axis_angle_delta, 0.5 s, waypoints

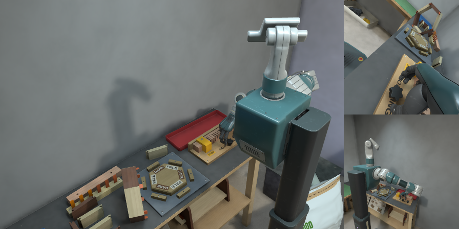R 396 -245 57, 0 0 -100, 3 100 0, 58, tips 15 10 124, 23 84 125, 6 83 125, -10 40 66, -22 39 60. Base. Camera -408 823 1186, 62 -52 -59, -67 -74 -5

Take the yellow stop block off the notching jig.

position: 2.7 3.0 5.0; gripper: 5.8; thumb: 0.0 0.0 0.0; index: 0.0 0.0 0.0; middle: 0.0 0.0 0.0; ring: 0.0 0.0 0.0; little: 0.0 0.0 0.0
base: 0.0 0.0 0.0
